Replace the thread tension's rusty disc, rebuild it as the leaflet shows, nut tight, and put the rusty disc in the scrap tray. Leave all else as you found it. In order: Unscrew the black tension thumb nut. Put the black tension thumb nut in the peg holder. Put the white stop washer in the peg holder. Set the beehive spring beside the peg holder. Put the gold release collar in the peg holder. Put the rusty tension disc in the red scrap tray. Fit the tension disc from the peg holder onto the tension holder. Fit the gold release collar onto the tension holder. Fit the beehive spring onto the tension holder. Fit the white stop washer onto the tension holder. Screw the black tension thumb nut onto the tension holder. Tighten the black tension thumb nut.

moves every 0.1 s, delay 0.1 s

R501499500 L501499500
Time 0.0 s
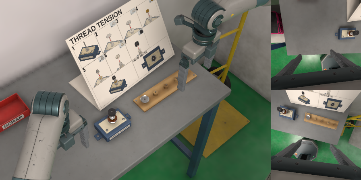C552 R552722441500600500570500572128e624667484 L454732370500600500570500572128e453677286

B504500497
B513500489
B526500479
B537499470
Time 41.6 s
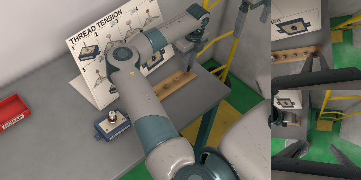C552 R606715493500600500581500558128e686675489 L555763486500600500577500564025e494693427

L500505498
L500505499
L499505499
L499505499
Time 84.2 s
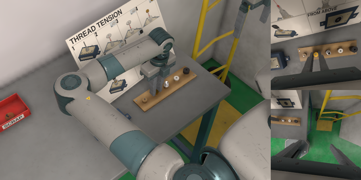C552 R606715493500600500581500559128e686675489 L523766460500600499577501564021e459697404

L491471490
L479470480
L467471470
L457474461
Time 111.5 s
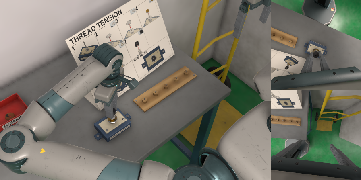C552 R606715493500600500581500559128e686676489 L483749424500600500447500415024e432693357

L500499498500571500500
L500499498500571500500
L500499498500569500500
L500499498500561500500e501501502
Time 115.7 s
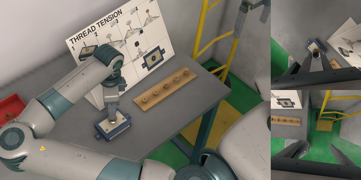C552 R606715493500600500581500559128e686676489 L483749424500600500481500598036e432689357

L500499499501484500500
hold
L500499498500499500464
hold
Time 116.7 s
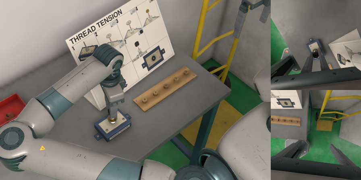C552 R606715493500600500581500559128e686676489 L483749424500600500461500592024e431689357

L500499499500548500500
L500499499500560500500
L500499499500567500500e500503501
L500500498500570500500
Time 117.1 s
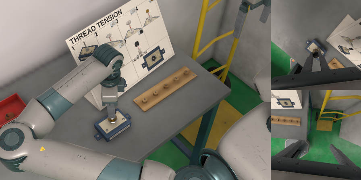C552 R606715493500600500581500559128e686676489 L483749424500600500506500600024e431690357

L500500498500570500500
L500500498500571500500
L500500498500571500500
L500500498500571501500e500502503
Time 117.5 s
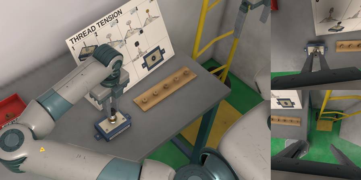C552 R606715493500600500581500558128e686675489 L483749424500600500577500564024e431691357

L500500498500571501500
L500500498500571501500
L500500498500571501500
L500500498500571501500
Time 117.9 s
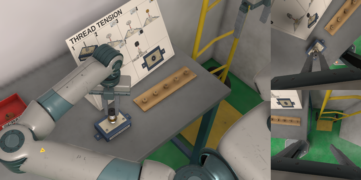C552 R606715493500600500581500558128e686676489 L483749424500600500599500485024e431692357

L500500498500571501500e500501501
L500500498500571501500
L500500498500571501500
L500500498500571501500
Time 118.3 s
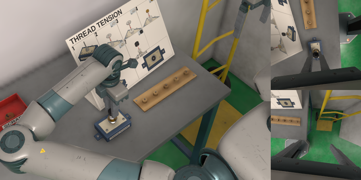C552 R606715493500600500581500559128e686676489 L483749424500600500556500417024e431692357

L500500498500571501500
L500500498500570501500e500501501
L500500499500570501500
L500500499500571500500
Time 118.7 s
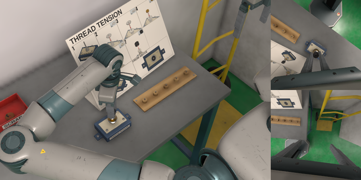C552 R606715493500600500581500559128e686676489 L483749424500600500476500403024e432693357

L500500499500571500500
L500500499500571500500
L500500499500571500500e501501502
L500500499500569500500
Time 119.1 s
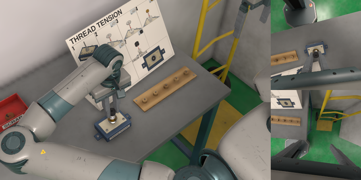C552 R606715493500600500581500559128e686676489 L483749424500600500412500452024e432694357

L500500499500562500500
L500500499500551500500
L500500499500532500500
L500500499500516500512
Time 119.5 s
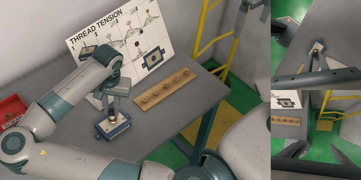C552 R606715493500600500581500559128e686676489 L483749424500600500404500530024e432695357

hold
hold
hold
hold
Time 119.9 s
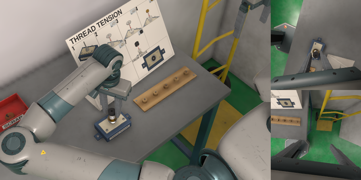C552 R606715493500600500581500559128e686676489 L483749424500600500407500538036e432695357

hold
L500499499500486500500
L500499499500471500500
L500499499500452500500
L500499499500440500500e500496500
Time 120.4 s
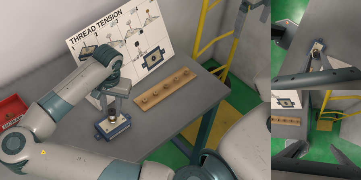C552 R606715493500600500581500559128e686676489 L483749424500600500401500511036e432695358

L500499499500433500500
L500499499501430501500
L500500498500429501500
L500500498500429500500
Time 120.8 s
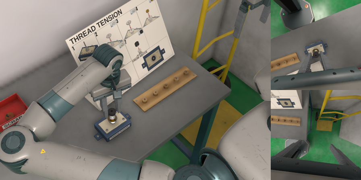C552 R606715493500600500581500559128e686676489 L483749424500600500417500444036e432694357

L500499499500429500500
L500499499501429500500e500497500
L500499499500429500500
L500499498500429500500
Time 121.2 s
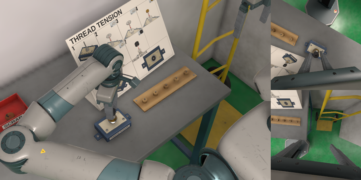C552 R606715493500600500581500559128e686676489 L483749424500600500485500401036e432694357

L500499499500430500500
L500499499500430500500e499496499
L500499499500429500500
L500499499500429500500
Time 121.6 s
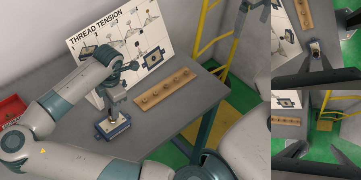C552 R606715493500600500581500558128e686676489 L483749424500600500571500429036e432692357

L500500499500429500500
L500499499501429500500
L500499499501429500500
L500499498500429500500e500497501
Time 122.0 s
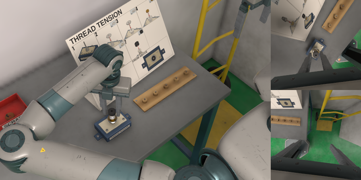C552 R606715493500600500581500559128e686676489 L483749424500600500600500495036e432692357

L501499499500429500500
L501499499500429500500
L500500499500429500500
L500500499501429500500e500495499
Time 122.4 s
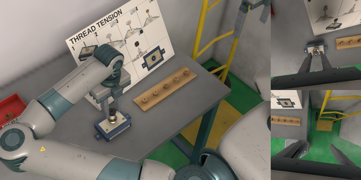C552 R606715493500600500581500559128e686676489 L483749424500600500571501570036e432691357

L500499499501429500500
L500499498501431500500
L500498499500439499500
L500499498500450499500
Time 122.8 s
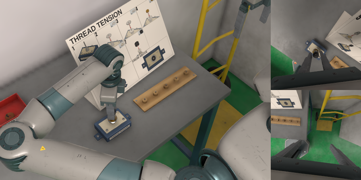C552 R606715493500600500581500558128e686676489 L483749424499600500497500600036e432689357

L500499499500468500500
hold
hold
L500500499500499500464
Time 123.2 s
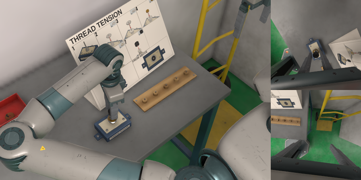C552 R606715493500600500581500558128e686676489 L483749424500600500461500592036e432689357

hold
hold
hold
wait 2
L500500499500514500500
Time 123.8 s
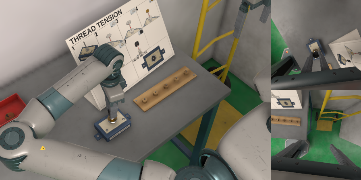C552 R606715493500600500581500559128e686676489 L483749424500600500461500592024e432689357

L500500499500529500500
L500500499500548500500
L500500499500560500500
L500500498500567500500e500502500
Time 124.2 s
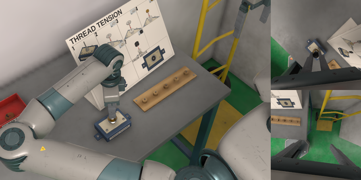C552 R606715493500600500581500559128e686676489 L483749424500600500506500600024e432690357

L500500498500570500500
L500500498500570500500
L500500498500571500500
L500500498499571500500
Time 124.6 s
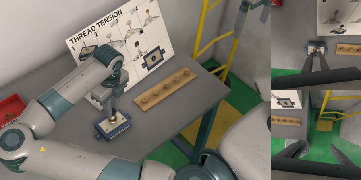C552 R606715493500600500581500559128e686676489 L483749424500600500577500564024e431691357

L500500498499571500500e500502502
L500500498499571500500
L500500498499571500500
L500500498499571500500
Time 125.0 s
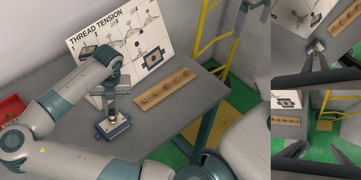C552 R606715493500600500581500559128e686676489 L483749424500600500600500496024e431691357

L500500498500571500500
L500500498500571501500e500501501
L500500498500571501500
L500500498500571501500
